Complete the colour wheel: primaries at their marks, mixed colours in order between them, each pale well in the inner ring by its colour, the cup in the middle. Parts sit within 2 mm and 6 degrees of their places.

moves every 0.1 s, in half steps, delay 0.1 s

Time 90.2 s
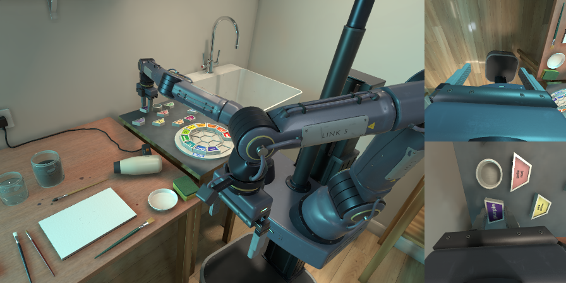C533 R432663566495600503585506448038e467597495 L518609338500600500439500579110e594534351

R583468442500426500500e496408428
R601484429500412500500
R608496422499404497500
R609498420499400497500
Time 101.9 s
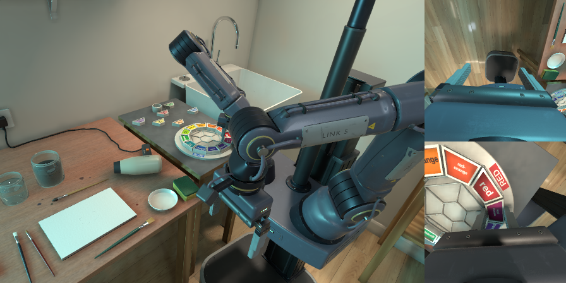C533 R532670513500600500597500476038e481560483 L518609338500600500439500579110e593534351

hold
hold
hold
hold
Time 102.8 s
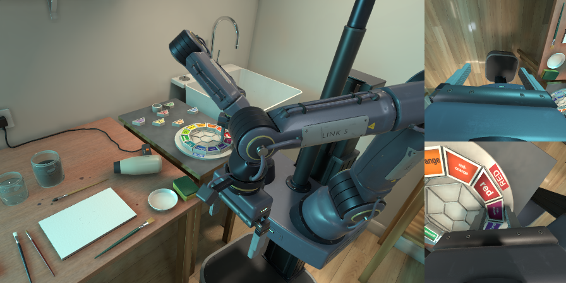C533 R531666513500600500597500477044e481558480 L518609338500600500439500579110e593534351

R478474517500478500500
R461486531500462500500
R440494548500440500500e494500483
R420498562500424500500e494502490
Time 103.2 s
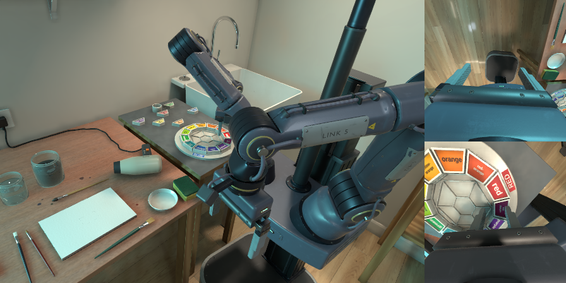C533 R523662520501600500600499505044e481557474 L518609338500600500439500579110e593534351

R408500571499412502500e497504501
R399498578501404503500e498506511
R398498580501404503500e495512520
R396498579500404500500e493516528
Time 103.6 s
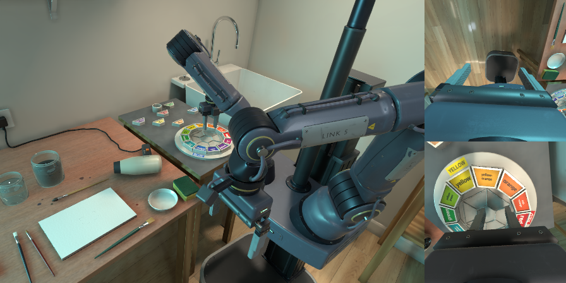C533 R504662533500600500580500559044e480559476 L518609338500600500439500579110e593534351

R396500579500402500500e491524536
R399498578501404503500e490530541
R398498580501404503500e489536547
R399498578501406503500e489542551
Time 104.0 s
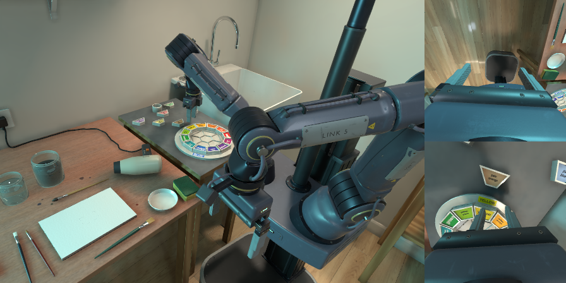C533 R481663550500600499521500598044e477565484 L518609338500600500439500579110e593534351

R398498580501404503500e490550557
R406500575502408501500e494556559
R416502565502418501500e496558558
R431508555501434503500e499558553
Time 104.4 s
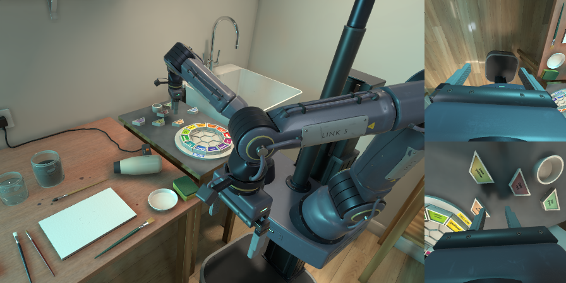C533 R457663567501600500446501584044e475577497 L518609338500600500439500579110e593534351

R455512538501454503500
R473514523501472503500
R488508509502488501500
R498502503
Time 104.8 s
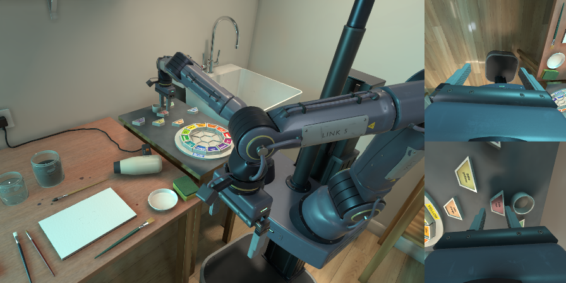C533 R450666573500600500428500569044e475585503 L518609338500600500439500579110e593534351

R502498501500500500500
hold
hold
hold
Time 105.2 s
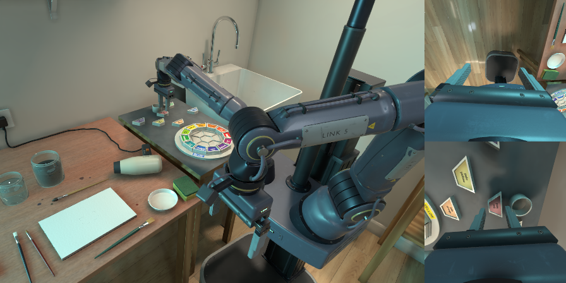C533 R450666573500600500427501569044e475585503 L518609338500600500439500579110e593534351

R503498499
hold
hold
R503496499
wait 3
R503508499
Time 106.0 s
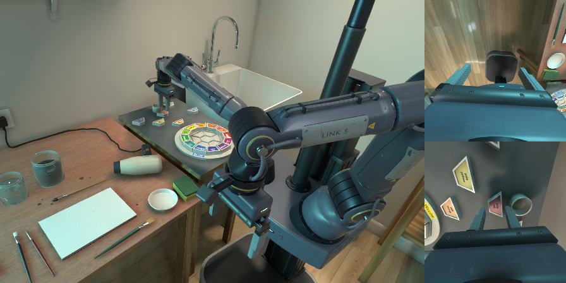C533 R450666573500600500428500569044e475585503 L518609338500600500439500579110e593534351

R503520499
R503526499
R503526499
R503522499
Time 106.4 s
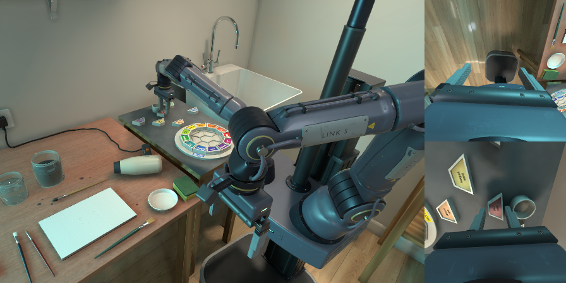C533 R450672573500600500428501569044e475587503 L518609338500600500439500579110e593534351

R503518499501500503487
R502510501
hold
R503500499
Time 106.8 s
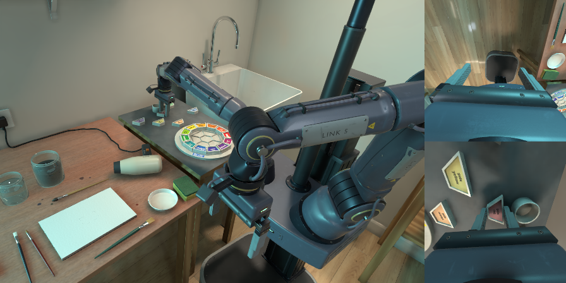C533 R450674573499600500427500569035e475588504 L518609338500600500439500579110e593534351

hold
hold
R503498499500500500494
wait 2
R511488493498508499500
R523478484498518499500
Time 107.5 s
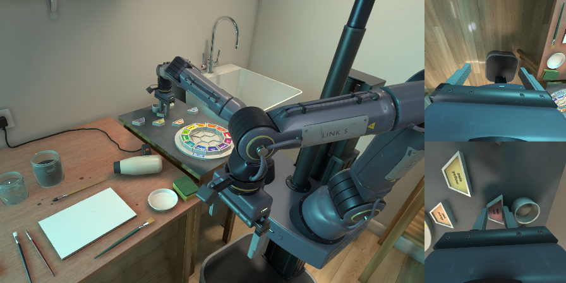C533 R450674573499600500428500569035e475587503 L518609338500600500439500579110e593534351

R542462467500536500500
R562452453501552498500e501434447
R582450439501570498500e505426436
R594458430500582500500e512426435
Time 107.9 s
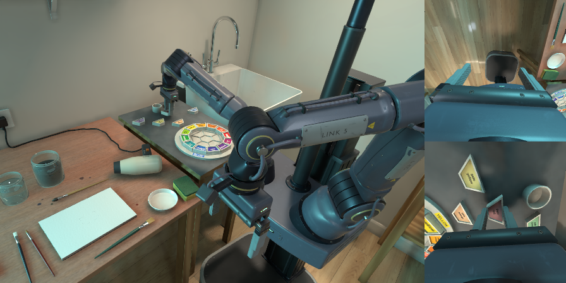C533 R460666565500600500453500588035e475574493 L518609338500600500439500579110e594534351

R600472424498588499500e516434440
R605484420498592499500e516446445
R604494421498590499500e515456451
R603498423498590499500e515464458
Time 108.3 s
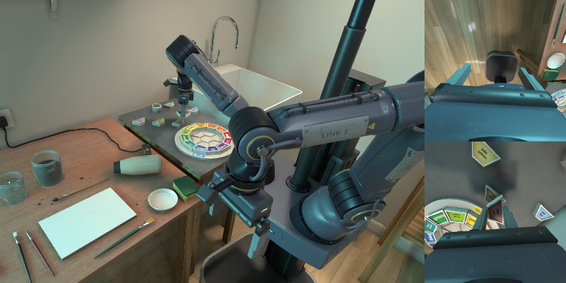C533 R482661549500600500517500599035e479561481 L518609338500600500439500579110e593534351

R603498423498590499500e513470461
R603498423498590499500e511476465
R598498427500586500500e509482473
R589500434500578500500e505490480
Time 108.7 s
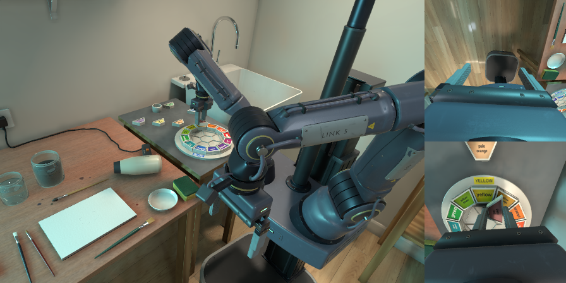C533 R503661533499600500574501567035e483555474 L518609338500600500439500579110e593534351

R572502447498562499500
R552506463498544499500
R531512479498526499500
R514514492500510500500
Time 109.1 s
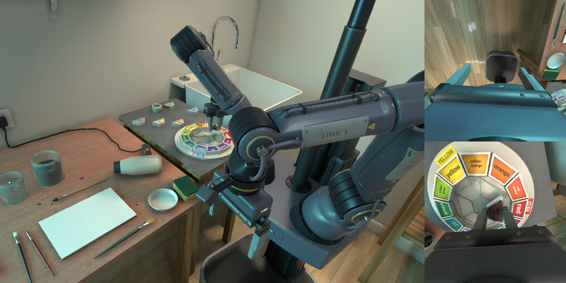C533 R517662522499600499595501531035e483554473 L518609338500600500439500579110e593534351

hold
R503502499
R502500501500500500500
hold
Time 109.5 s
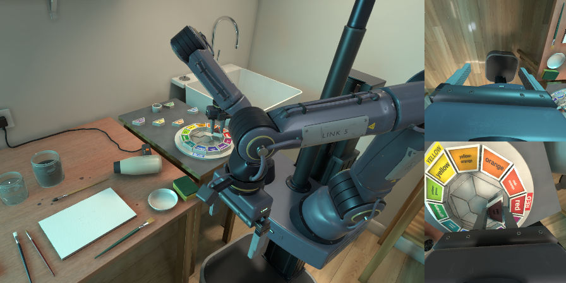C533 R518664522500600500596500528035e483555474 L518609338500600500439500579110e593534351

R502500501
R502508501
R503518499501500498500
R504522500
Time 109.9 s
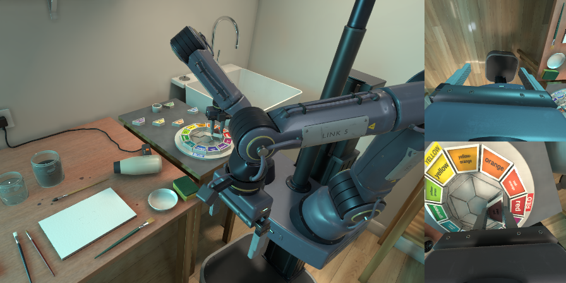C533 R518666522500600500596500529035e482556476 L518609338500600500439500579110e593534351

R502522501
R502518501
R502512501500500500510
R503504499500500500507
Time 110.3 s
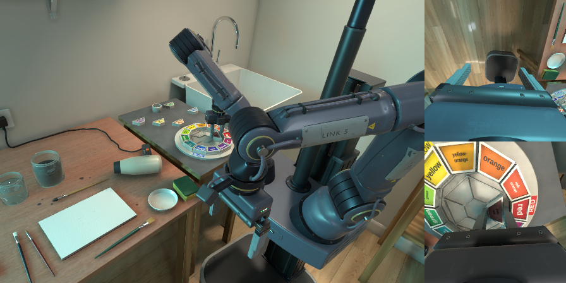C533 R518670522501600500596499528035e481558479 L518609338500600500439500579110e593534351

hold
hold
hold
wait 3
R502490501
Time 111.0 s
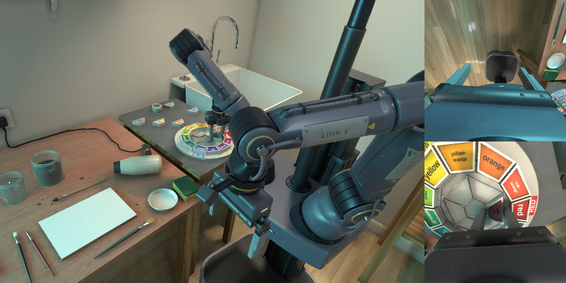C533 R518670522501600500596499529042e481558479 L518609338500600500439500579110e593534351

R502478501502500501505
R499468502502502501500
R493466505500506500500
R476474518500518500500e483512478
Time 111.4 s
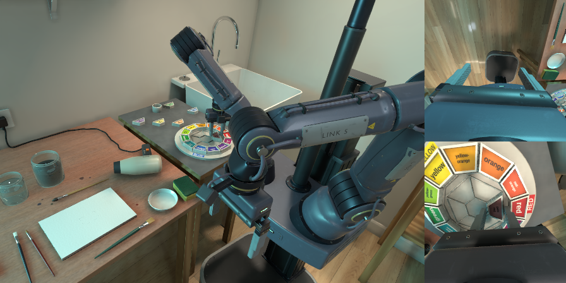C533 R517664523500600501596499527046e483555474 L518609338500600500439500579110e593534351

R457484530500530500500e467530481
R431494548500546500500e456548488
R414498561499558502500e452560495
R400500569499568502500e454566503
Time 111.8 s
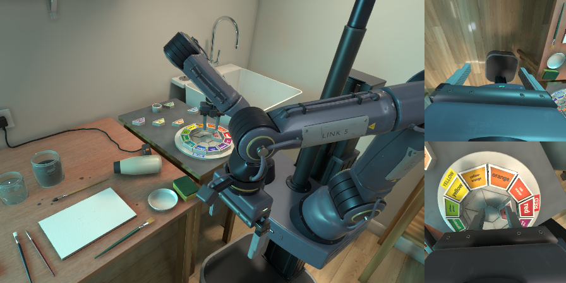C533 R505662530501600500600499501047e474564471 L518609338500600500439500579110e593534351

R396500571502572501500e458566508
R396500571502570501500e465566517
R405504565501566503500e473562523
R423514553501554503500e480556526
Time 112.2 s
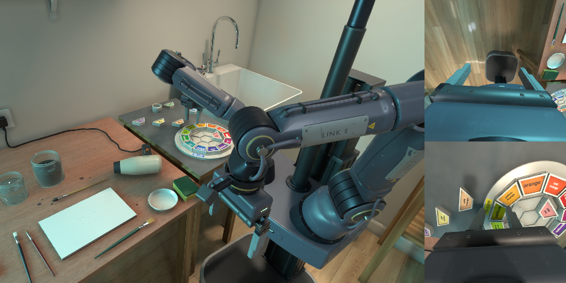C533 R483663545501600500588499452047e466579474 L518609338500600500439500579110e593534351

R445524540501540503500
R471526522502522501500
R489522512502510501500
R498512503
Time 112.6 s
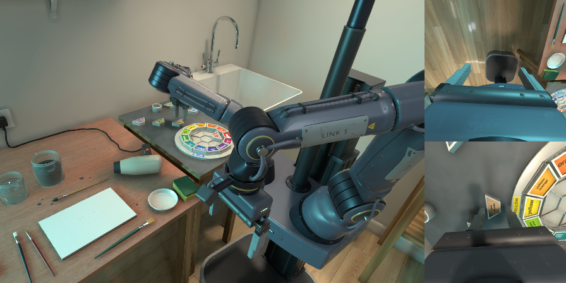C533 R472668552501600500573499431047e464586478 L518609338500600500439500579110e594534351

hold
R503498499
hold
hold
R503506499499500502500
